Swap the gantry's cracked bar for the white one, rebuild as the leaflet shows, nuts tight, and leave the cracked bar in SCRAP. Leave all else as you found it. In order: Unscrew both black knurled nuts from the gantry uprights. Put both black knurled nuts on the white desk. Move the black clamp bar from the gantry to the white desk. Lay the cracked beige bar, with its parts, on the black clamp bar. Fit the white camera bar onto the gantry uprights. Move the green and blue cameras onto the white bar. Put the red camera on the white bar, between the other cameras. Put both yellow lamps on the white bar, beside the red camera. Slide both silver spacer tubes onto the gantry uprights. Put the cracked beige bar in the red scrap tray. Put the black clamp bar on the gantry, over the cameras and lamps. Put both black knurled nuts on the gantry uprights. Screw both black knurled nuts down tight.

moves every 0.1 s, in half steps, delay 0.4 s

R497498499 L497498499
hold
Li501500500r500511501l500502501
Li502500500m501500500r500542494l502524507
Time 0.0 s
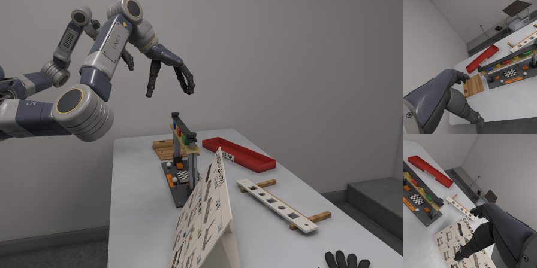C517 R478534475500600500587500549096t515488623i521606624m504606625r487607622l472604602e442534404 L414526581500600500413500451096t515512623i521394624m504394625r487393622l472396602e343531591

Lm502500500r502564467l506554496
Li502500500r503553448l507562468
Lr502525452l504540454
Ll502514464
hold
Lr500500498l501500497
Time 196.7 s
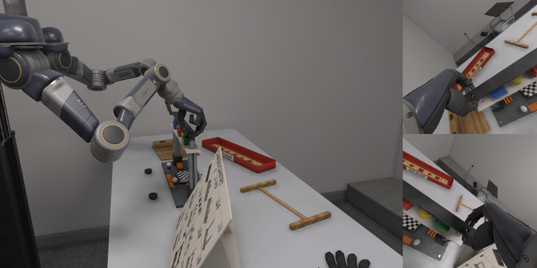C517 R492578521500600500597500525025t515525624i524565626m507565625r490542556l478542551e439564449 L471579605500600500403500475025t515475624i524435625m506435625r490457556l478459551e374543630

R497506499 L498504497e503496501
R497514499 L498512497
R497514499e498500497 L499514498
R497512499 L498512497
R499508498 L498508497
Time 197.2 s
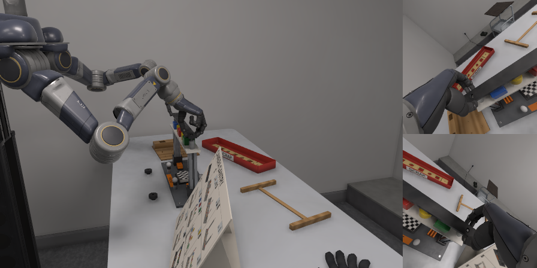C517 R492580521500600500597499525025t515525624i524565626m507565625r490542556l478542551e438564449 L471580605500600500403500475025t515475624i524435625m506435625r490457556l478459551e374544630

L498504497
R499500498 Lt503482495i498509497
L498500497
hold
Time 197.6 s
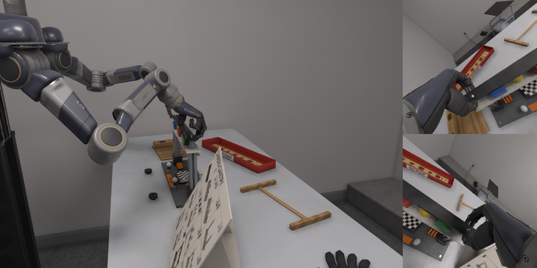C517 R492583521500600500597500525025t515525624i524565626m507565625r490542556l478542551e437565448 L471583605500600500403500475025t515475624i524435625m506435625r490457556l478459551e373545629

hold
Rt502513497i499493498m500494498 Lt503486497i499506498m500506497
R497498499t501505499i500498499m500498499 L499498498t501495499i500502499m500502499
R497496499t500499500i500501500m500501500 L499496498t500501500i500499500m500499500
R497490499t500498500i500502500m500502500 L499490498t500502500i500498500m500498500
R497474499t500497500i500503500m500503500 L498474497t500503500i500497500m500497500
R490460499t500496500i500504500m500504500 L491460494t500504500i500496500m500496500
R464454500t500489500i500513500m500513500r500500503l501498502 L468454480t500511500i500487500m500487500r500502504l500500503
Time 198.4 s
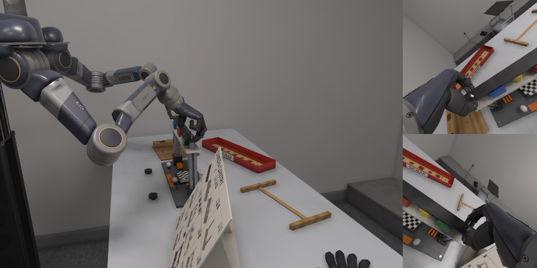C517 R492583521500600500597500525026t515524624i524565626m507565625r490542556l478542551e437565448 L471584605500600500403500475025t515476624i523435625m506435625r490457556l478459551e373545629

R437460503t500491500i500513500m500513500r500499504l501498505 L445458467t500509500i500487500m500487500l500501503e481486510
R415486506r500498507l500499504 L427484455r500502507l501502506e467500508
R405518505r500499504l500499503 L419518450r500501505l500501503e456524498
R418552504r500501503l500500502 L431552457r500500503e453540488
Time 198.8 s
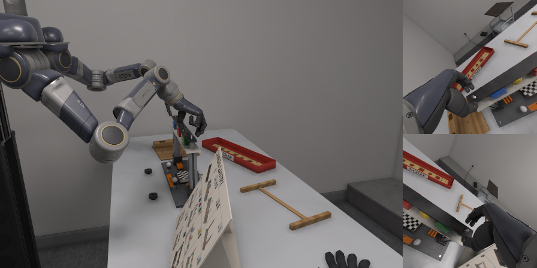C517 R491579521500600500597499525032t515521624i524568626m507568625r490542556l478542551e439564449 L470579605501600500403500475032t515479624i523432625m506432625r490457556l478459551e373543630

R439578502r500500502e445544486 L447576468r500500502l500500502e453548480
R456592503r500500502l500500502e438544483 L462592475r500500502e456550477
R465598502e432544485 L470598477e458548473
R467600500r500500502l500500502e426542486 L472598480r500500502l500500502e460544472
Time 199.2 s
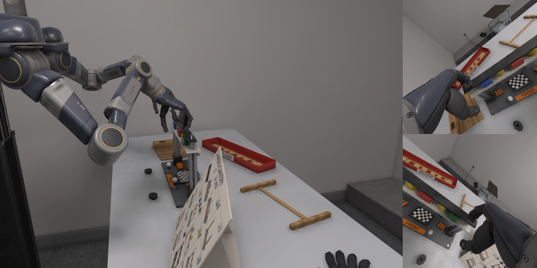C517 R475576522501600501597499525053t515513624i524581626m507581625r490541562l478540555e436567450 L456576596501600500403501475053t515487624i523419625m506419625r490460562l479460556e366545631

R467600500e425536488 L471598481e460540469
R465598502500500500500r500499501l501500501e427530491 L471598481e462536468
R468596502e431524493 L472596483l501501501e467532469
R471588503e445516496 L476588485e472526473
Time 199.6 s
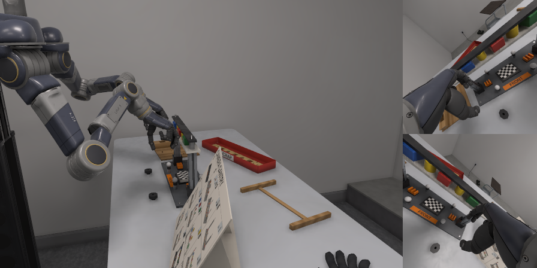C517 R465592523501600500597499525054t515512624i524581626m507581625r490541564l478539557e422577446 L448592590501600500403501475054t515488624i523419625m506419625r490460564l478460558e355555626

R474574500e462510494 L478574486e480522477
R483552499 L483554489
R489532498 L490532492
R493516497 L495514496
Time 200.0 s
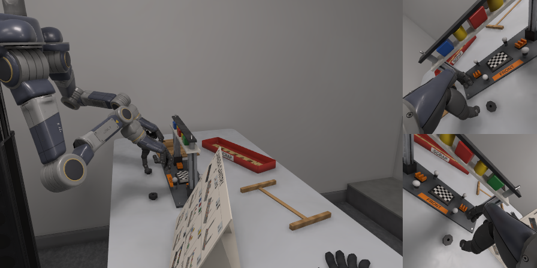C517 R457617523500600500597500525054t515512624i524581626m507581625r490540566l479539559e406584443 L441617586501600500403500475054t515488624i523419625m506419625r490460566l478461559e347563619

R496504498
hold
hold
hold
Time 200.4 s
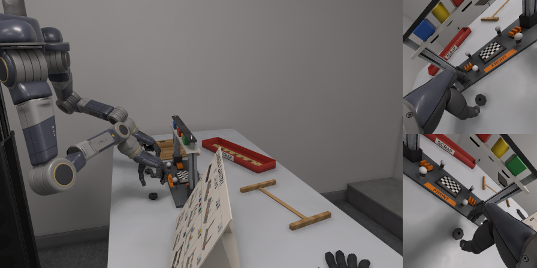C517 R453629523500600500597500525054t515512624i524581626m507581625r490540566l479539559e401586442 L438629584501600500403500475054t515488624i523419625m506419625r490460566l479461560e343567615

hold
L498498501
hold
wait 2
R499518498t500505500i500495500m499495500 L496518498t500495500i500505500m500505500
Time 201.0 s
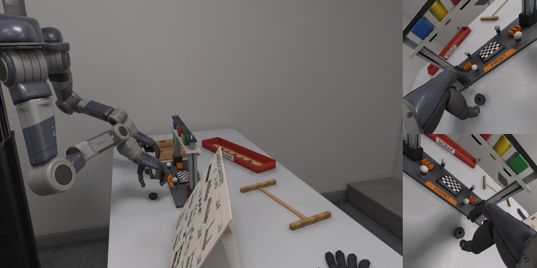C517 R453630523500600500597500525054t515512624i524581626m507581625r490540566l479539559e400586442 L438630584500600500403500475054t515488624i523419625m506419625r490460566l479461560e343567615

R496538498 L494538499
R494546499t500505500i500495500m500495500 L494546499t500495500m500505500
R496544498t500504500i500495500m500495500 L496542498t500496500i500504500m500505500
R496534498t500504500i500494500m500495500 L497532499t500496500i500504500m500505500
R499520498t500504500i500494500m500495500 L499520498t500496500i500504500m500505500
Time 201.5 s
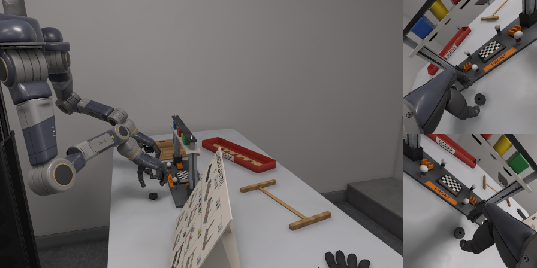C517 R453631523500600500597500525053t515513624i524581626m507580625r490540566l479539559e400585442 L438631584500600500403500475053t515487624i523420625m506420625r490460566l479461560e343567615

R497510499t500504500i500494500m500495500 L499508498t500496500i500504500m500505500
R497502499t500504500i500494500m500495500 L499502498t500496500i500504500m500505500
Rt500504500i500494500m500495500 Lt500496500i500504500m500505500
Rt500504500i500494500m500495500 Lt500495500i500504500m500505500
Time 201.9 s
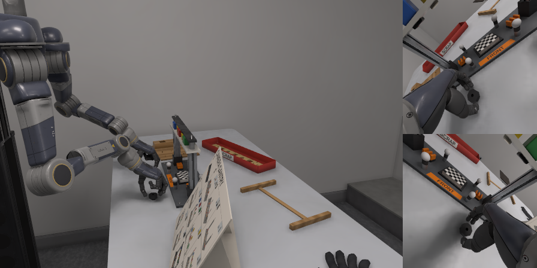C517 R452640523500600500597500525040t515519624i524573626m506573625r490540566l479539559e399586442 L437640584500600500403500475040t515482624i523426625m506427625r490460566l479461560e343570612

Rt500501500i500498500m500499500 Lt500501500i500504500m500500499
Rt500508499i499496499m500497499 Li500504500
Rt501515497i499494498m500495498r500500497l500500498 Lt500495499i500501500m500503499
Rt502519495i499492497m500492497 Lt501487498i500502499m500506499r500500498l500499498
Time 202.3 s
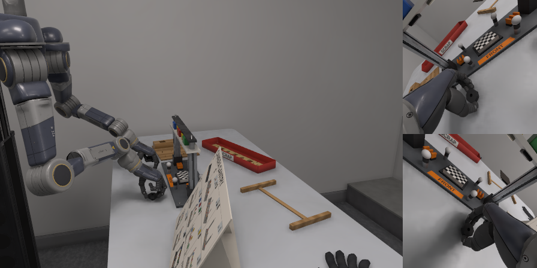C517 R452642523500600500597500525030t515522625i524567626m506568626r490540566l479539559e399586442 L437642584500600500403500475032t515478625i523431625m506432626r490460566l479461560e343570611

Ri499492497r500500497l501500497 Lr500500497l501500497
Rt501519495i499489497m500490496r500500497 Lt501488498i500503499
Rr500500497l501501498 Lt501488498i499505499m500507498r500500497l501500497
Rm499490496r500500497l500500498 Lt501487497i499506499m500508497r500500497
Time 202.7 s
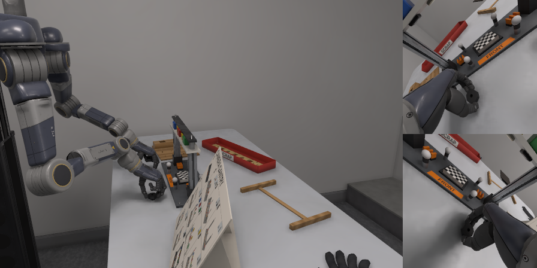C517 R452642523500600500597500525028t515523625i524565626m506567626r490540565l479539559e399586442 L437642584500600500403500475031t515479625i523434625m506432625r490460566l479461560e343570611

Ll500500497
Ri498490497r500500497l500500498 Lr500500497l500500498
Ll500500498
R499496498 L497496499
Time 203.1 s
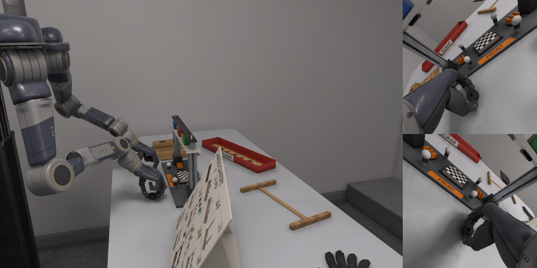C517 R452642523500600500597500525026t515524624i525565625m507566625r490540561l479540556e399586442 L437642584500600500403500475028t515476625i524432625m506433626r490460563l479461557e343570611

R499480498t502519495r499501498l500501498 L497480499r500499498l500499498
R499458498 L499458498
R501438497 L500436500500498500500
R505424497500494500500r500502499l500501499 L504422502500494500500r499499498l500499499
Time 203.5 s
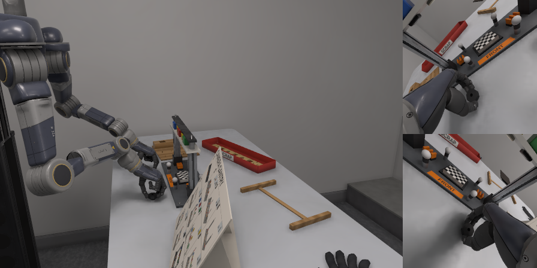C517 R452642523500600500597500525026t515524624i525564626m506566625r491540558l479540553e399586442 L437642584500600500403500475028t515476625i523433625m507433625r490460559l479461554e343570611

R515418497500482500500 L513416508501482502500
R526416495500472500500 L522418512501470502500
R530422495500466500500e560470475 L526422514500466500500t501485496i499507498m499509497r500498499l500499499e538524482
R533428495500464500500 L527426516500464500500t501483496e547522481
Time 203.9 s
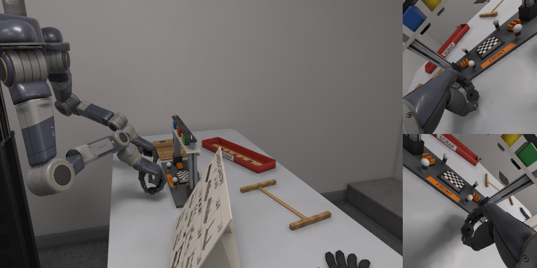C517 R453633523500600500597500525026t515524624i525564626m506566625r490541557l478541551e400586442 L437633584501600500403500475028t515476625i523433625m507433625r491459558l479460552e342568614

R533430495500462500500 L527428516500462500500i499508498m499510497e559522480
R531428496500462500500 L525430517500462500500e568516484
R531428496500464500500 L525430517500464500500t501482495e575504494
R531428496501464502500 L525430517500464500500e582492501
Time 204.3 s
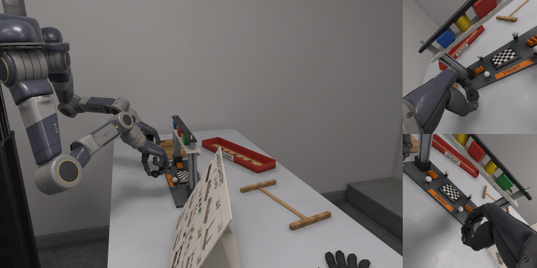C517 R457616523500600500590500543026t515524624i525564626m506566625r490542556l478542551e409582438 L442616587500600500410500457028t515476625i523433625m506433625r490458556l478459551e347570612

R531430496501464502500 L527430518503462501500e587480505
R531430496500464500500 L527428518503462501500e588470506
R531430496500464500500 L525428517500464500500e585464506
R528432496501464502500 L525430517500466500500e583452512
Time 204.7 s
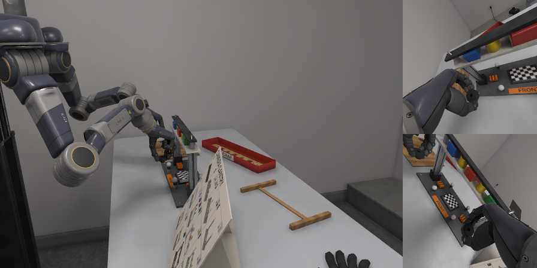C517 R465600522501600499575500566026t515524624i525564626m506566625r490542556l478542551e423572433 L448600591500600499425499434027t515476625i523433625m506434625r490457556l478458550e362573609

R527438497501466502500 L523438513500468500500e573410545
R522444497500470500500 L520444513500472500500e561368567
R524450496500472500500 L519450518500472500500e550360558
R532456498500470500500 L526456521500468500500e548384528
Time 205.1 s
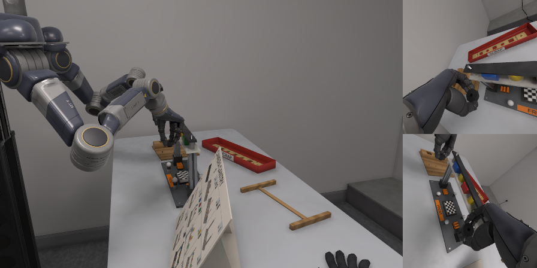C517 R472585522500600499554500584026t515524624i525564626m506566625r490542556l478542551e435560430 L454585595500600500447500415027t515475624i523433625m506434626r490457556l478458550e380568611

R543466496500468500500 L534464523500466500500e547408505
R546482493502468499500 L539478522500468500500e539436493
R542496494502474499500 L536492522500474500500e529456490
R531502496500482500500 L525502517500482500500e521472491
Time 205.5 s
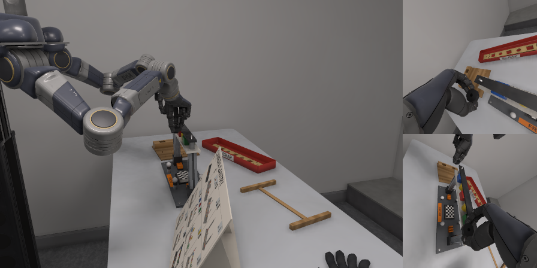C517 R478573521500600499532500595026t515524624i525564626m506566625r490542556l478542551e442550431 L459573598500600500467500406027t515475624i523433625m506434626r490457556l478458550e393544622

R518502498500488500500 L515504512499488498500e513484494
R506500498 Lt500483496m500510496e507494496
L498498501
L497498499502500499500
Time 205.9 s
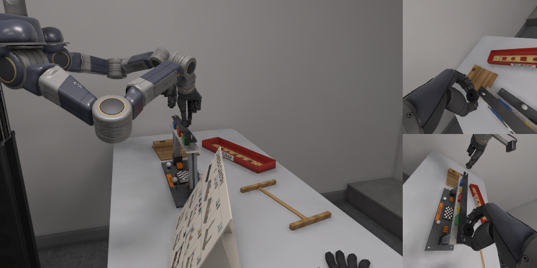C517 R488568521500600500510500599026t515524624i525564626m506566625r490542556l478542551e447544435 L467568604499600500490500400027t515475624i523433625m506434626r490457556l478458550e402528622

hold
hold
R499512498 L499510498
R499522498 L500522500e502498499
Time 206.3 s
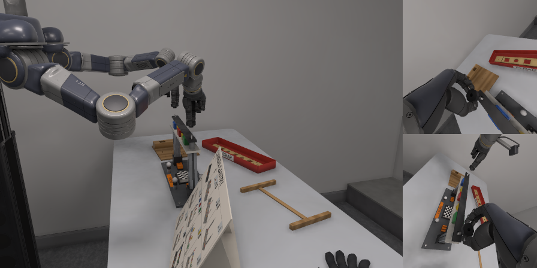C517 R491569521500600500505500600026t515524624i525564626m506566625r490542556l478542551e448543437 L470569605500600499496499400027t515476624i523433625m506434625r490457556l478458550e403526621

R499528498 L500528500e503486501
R500528500 L498526501e503484501
R498524501 L497522499e503488501
R497516499 L497516499e505494497
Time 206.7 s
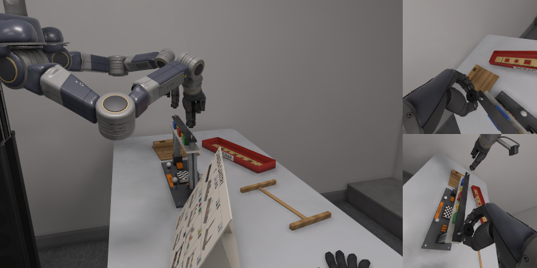C517 R491570520500600500505500600026t515524624i525564626m506566625r490542556l478542551e448543436 L470570605500600500496500400027t515476625i523433625m506434625r490457556l478458550e403527621

R497512499 L497512499501500502500e502496499
R499508498 L497508499e502500499
hold
hold
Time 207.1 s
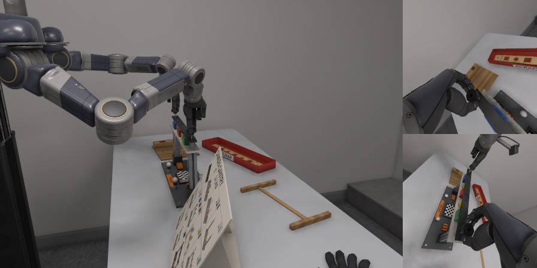C517 R491575521500600500505500600026t515524624i525564626m506566625r490542556l478542551e447546437 L470575605500600500496500400027t515476625i523433625m506434625r490457556l478458550e403524621

R497498499
hold
L499500498
hold
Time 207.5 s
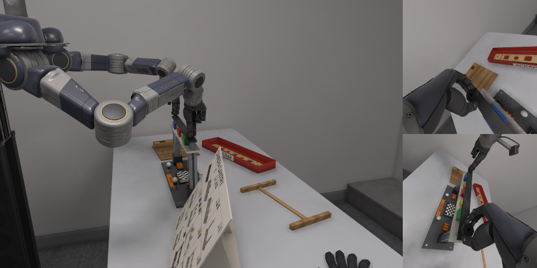C517 R491578521500600500505500600026t515524624i525564626m506566625r490542556l478542551e446548437 L470578605500600500496500400027t515476625i523433625m506434625r490457556l478458550e404524621

R497498499
L497498499
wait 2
R497500499500508500500 L497500499500510500500
R497502499500524500500 L497502499500526500500
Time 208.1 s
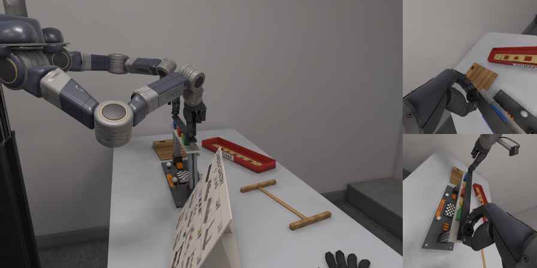C517 R491578521500600500505500600026t515524624i525564626m506566625r490542556l478542551e446548437 L470578605499600500496500400027t515476625i523433625m506434625r490457556l478458550e404524621

R496502501499556498500e477536498 L497502499499558498500
R496502498497588499500e464562514 L497502499499588498500
R496502498500604500500 L497500499500602500500
R499502498500606500500 L497502499500606500500e413488543
R499502498500602500500 L499502498500600500500
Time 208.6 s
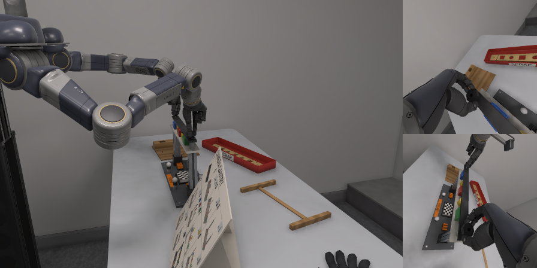C517 R491578521500600500513500599026t515524624i525564625m506566625r490542556l478542551e446549436 L470578605499600500487500401027t515476625i523433625m506434625r490457556l478458550e402524623

R499502498500596500500 L498502497498594501500e430486525
R499502498499588498500 L498502497498588501500e446484516
R499502498497580499500t504519495i497489497r500501500e522490555 L499502498499580498500
R498500497498574501500 L499502498499574498500
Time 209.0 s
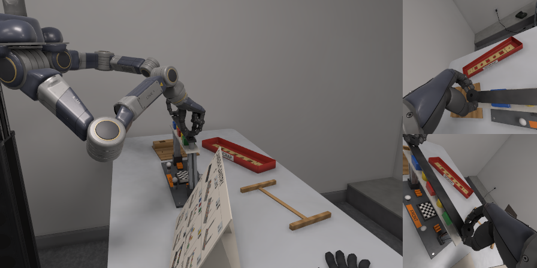C517 R491578520500600500580500559026t515524624i525564625m506566625r490542556l478542551e440559439 L470578605500600501419500441027t515476625i523433625m506434625r490457556l478458550e385521632

R498500497500572500500e521486561 L499500498498572501500
R499502498500574500500 L500500500498572501500
R499500498500574500500e515482567 L499500498498574501500
R496502501498570501500e538438542 L499500498500572500500e531554485
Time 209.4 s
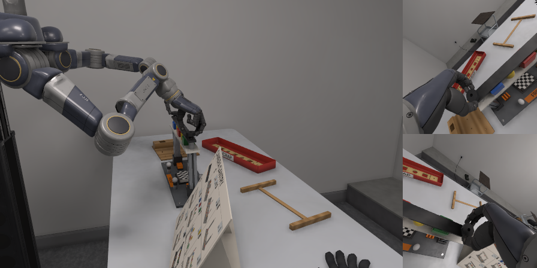C517 R491578520500600500600500500026t516524624i524564626m506566625r490543556l478542551e443559449 L470578605500600501400500501027t515476625i523433625m506434625r490457556l478458550e373518636

R496502501498566501500t501519495m501491497e557386520 L499500498499568498500e541558478
R498502497500562500500e551376519 L498500497500564500500
R499502496501562502500e532394529 L498502497500560500500
R499502496501566502500e516414542 L499500498500566500500
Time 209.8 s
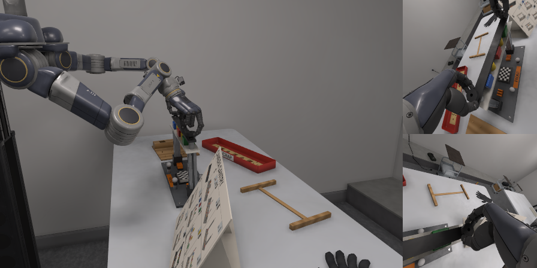C517 R491578520500600500585500448026t516524624i523565626m506566625r490543556l478542551e446556463 L470578605499600500415499552027t515476625i523433625m506434625r490457556l478458550e373525635

R499502498502574499500e506426556 L497502499503574501500
R497500499502568499500e499444553 L499502498503568501500
R497500499503548501500e498464540 L499500498500550500500
R497500499501526502500 L499500498500528500500
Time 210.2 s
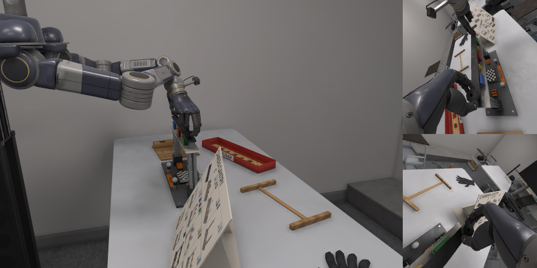C517 R491578520500600499552499414026t515524624i523565626m507566625r490543556l478542551e456532468 L470578605500600499448501585027t515476625i523433625m506434625r490457556l478458550e381532632

R497500499501510502500
hold
Lt499483496m501510496
hold
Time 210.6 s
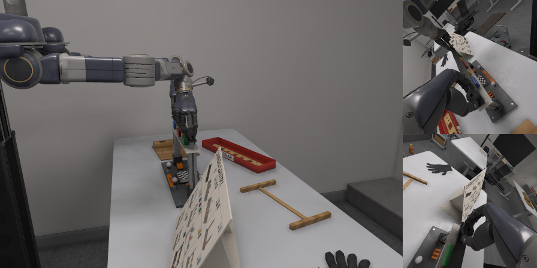C517 R492578520501600500511500401027t515524624i523565626m507566625r490543556l478542551e456519478 L470578605500600499489501599027t515476625i523433625m506435625r490457556l478458550e394529626

Rt501510498i499495499m499495499 Lt499491498i499504499m500505498
R496502498500496500500t500501500i500500501m500499500e500492500 L497500499502496499500t501500500i499500500m499500500
R496502498500484500500t500498500i500501500m500501500e502478492 L497500499502484499500t500501500i500498500m499499500
R499500498500468500500t500497500i500503500m501503500 L497500499500468500500t500503500i500497500m499498500
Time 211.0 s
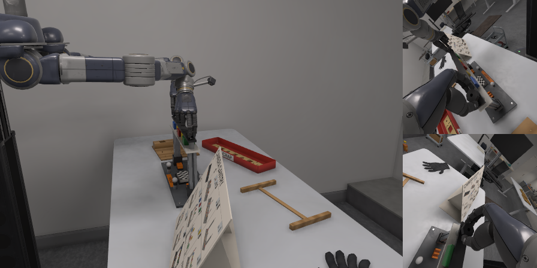C517 R491578520500600500509500400027t515524624i523565626m507566625r490543556l478542551e456519479 L470578605500600499491501600027t515476625i523433625m506434625r490457556l478458550e396529626

R499500498500444500500t499497500i500504499m500504500e507480464 L499500498500444500500t501503500i500496500m500497500
R498500497500418500500t499493500i500511499m500509500r500499502l500499501 L499500498500418500500t501507500i500492500m500491500r500501502l500501501
R497498495500404500500t499494500i500511499r500500504l501497503e506470426 L496498498500404500500t500505500i500494500r500504504l501502505
R497498495500404500500t500498500i500507500r500499504l501498505 L495496496500402500500t500503500i500495500r500501505l500501504
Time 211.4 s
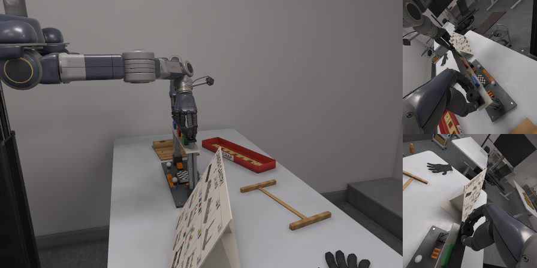C517 R491578520500600500517500402030t516522625i524566626m507567626r490543556l478542551e456517478 L470578605500600500483500599030t515478625i523432625m506433625r490457556l478458550e394529627

R498496497501408502500i500501500r500497504 L498494494500408500500i500499500m501498500r500501503l501502504e448478520
R499498498501414502500m499500500r500497504l500500502 L501496494499414498500t500499500r500499505l500501504
R501500497500420500500r500499504l500500503 L499498496499418498500l501501504e483484507
R498500497500422500500i500499500r500501504 L499498498500420500500l500500504
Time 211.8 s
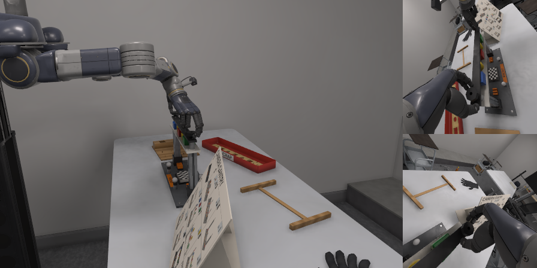C517 R491579520500600499571499430046t515516625i524577625m507576626r490543559l478540553e458512466 L470579605499600500429499570044t515483625i523424625m506424625r490459558l478460553e379532632

R498498497500422500500r500500502l500500503 L499498498500422500500r500500502
R499498498503422501500r500500502e479496428 L499498498500422500500
R499500498503424501500 L499498498502420499500r500501501
R498500497501424502500 L501498497502420499500r500501501e558500483
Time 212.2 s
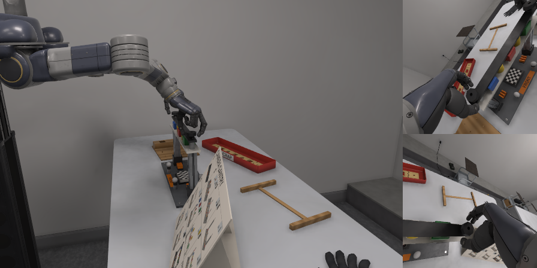C517 R491579520500600499599500486045t515517625i524577625m506576626r490540564l479539557e457508450 L470579605499600500401499514044t515483625i523424625m507424625r490459564l479461558e370528635

R496500498501424502500 L501498497500422500500
R499498498500428500500 L500498500500426500500
R502498499502432499500 L498498501500432500500e562504471
R500496500502434499500 L497500499500436500500
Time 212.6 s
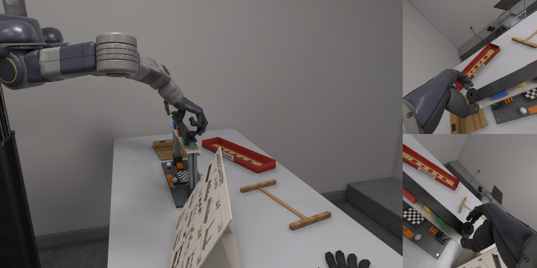C517 R491579520500600499590500543044t515517625i524576625m506576626r490540566l478539559e453507435 L470578605500600500410500457044t515483625i523424625m507424625r490459565l478461560e376527634

R500498500500434500500 L497500499501434502500e564506462
R498500501500430500500e500588507 L499500498501430502500
R496500501500428500500e503604527 L499498498500430500500e559504459
R496500498500426500500 L496500498500428500500e556482461
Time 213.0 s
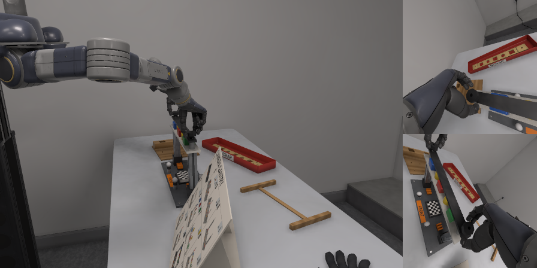C517 R491578520500600500556500583044t515517625i524576625m506576626r490540566l478539559e450510427 L470578605500600500444500417044t515483625i523424625m507424625r490460566l478461560e389528629

R496500498499424498500 L497498499500424500500e556456461
R497498499499438498500 L498496501500438500500e546458465
R497498502500458500500 L498498501500460500500e528468477
R497498499500478500500 L497500499500482500500
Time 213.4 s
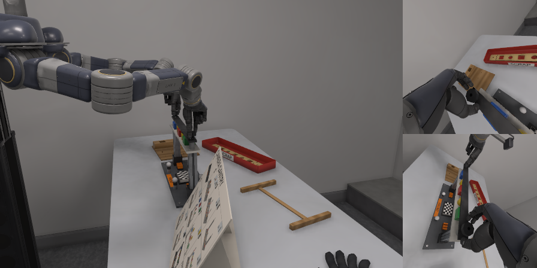C517 R491578520499600500507500600044t515517625i524576625m506576626r490540566l478539559e450526428 L470578605500600500493500400044t515483625i523424625m507424625r490460566l478461560e401529622

R497498499 L496498498500494500500
hold
L497498499
Rt500503500i500497500m500497500 Lt500497500i500502500m500502500
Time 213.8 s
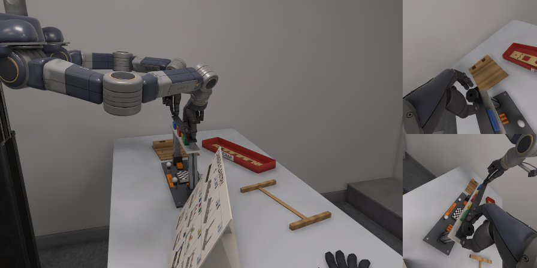C517 R491578520499600500468500595044t515517625i524576625m506576626r490540566l478539559e453529438 L470578605500600500532500405044t515483625i523424625m507424625r490460566l478461560e410521616

R499500498500502500500t500505500i500495500m500494500 L500500500500502500500t500494500i500505500m500505500
R499500498500504500500t500505500i500495500 L498500501500504500500e503490498
R497500499500506500500t500505500i500495500m500494500 L497498499500506500500t500495500i500505500m500505500e500482500
R497498499499506498500t500505500i500495500m500494500e496508498 L497498499502506499500t500495500i500505500m500505500e501480502
R496498498499506498500t500505500i500495500m500494500e499512498 L497500499500506500500t499495500i500505500m500505500e502484499
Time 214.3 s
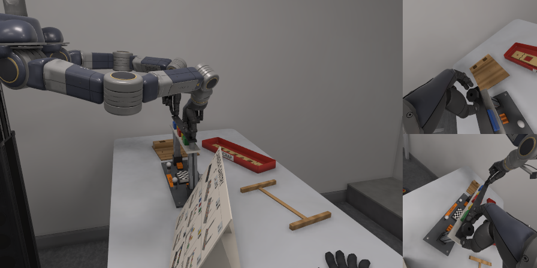C517 R491578520500600500466500594043t515518625i524576625m506576626r490540566l478539559e453529438 L470578605500600500533500406043t515482625i523424625m507424625r490460566l478461560e411521615

R497498499500506500500t499500500i500495500m500499499e499508498 L497498499500506500500t499500499i500505500m500505500e500486500
R499498498500506500500t500503500i500499500m500497499e499500498 L497498499500508500500t500496499i500501500m500501500e500484500
R497500499500510500500t501510498i499496499m500494498r500500499l501500499e498498494 L497498499500510500500t500488497i500503499m500503498r500500498l501500498e499484503
R497500499502524499500t501515496i499495498m500492497r500500497l501500497 L496498498500522500500t501481495i499506498m500505497r500500497e491482508
